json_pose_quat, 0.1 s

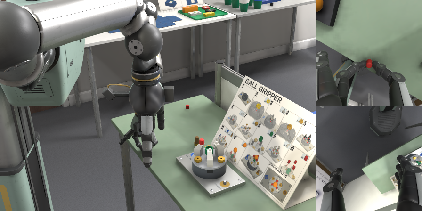R 361 -302 396, 0 0 -100, 0 100 0, 126, tips 0 -75 145, 23 74 147, 0 74 147, -23 74 147. L 285 238 19, -1 0 -100, 87 -50 -1, 10, tips 0 15 144, 23 -97 134, 0 -13 146, -23 -97 134. Base. Camera 440 -1092 897, -6 88 -46, 100 5 -4
{"right": {"position": [0.361, -0.302, 0.396], "rotation": [0.001, 0.000, -1.000, 0.000], "gripper": 0.126, "thumb": [0.000, -0.075, 0.145], "index": [0.023, 0.074, 0.147], "middle": [0.000, 0.074, 0.147], "ring": [-0.023, 0.074, 0.147]}, "left": {"position": [0.285, 0.238, 0.019], "rotation": [0.003, -0.866, -0.499, 0.004], "gripper": 0.010, "thumb": [0.000, 0.015, 0.144], "index": [0.023, -0.097, 0.134], "middle": [0.000, -0.013, 0.146], "ring": [-0.023, -0.097, 0.134]}, "base": [0.000, 0.000, 0.000]}

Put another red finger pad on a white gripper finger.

{"left": {"gripper": 0.000, "thumb": [0.000, 0.006, 0.141], "index": [0.023, -0.091, 0.139], "middle": [0.000, -0.001, 0.141], "ring": [-0.023, -0.090, 0.139]}}
